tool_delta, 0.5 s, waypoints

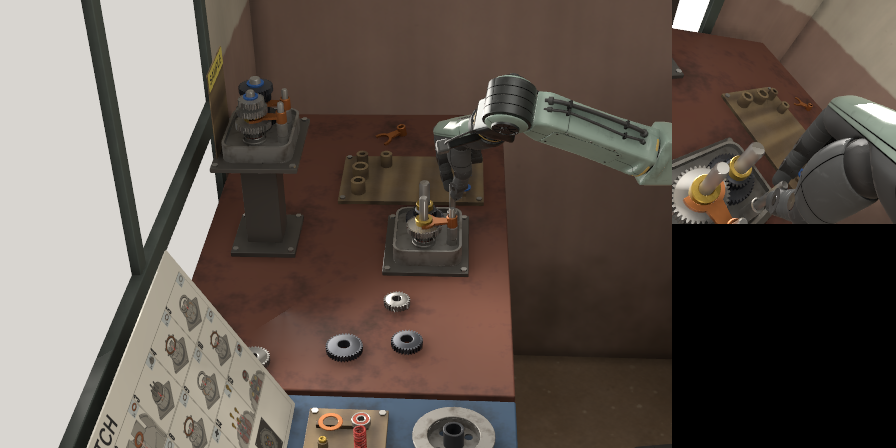R 145 969 1570, -4 99 10, -33 -11 94, 0, tips 19 44 149, 22 68 151, 8 54 76, -14 51 68. Base. Camera 1079, -3 55 83, 100 5 0

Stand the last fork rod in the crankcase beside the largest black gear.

R501497514t502508498i501492497m500499501r500499501 B500500500
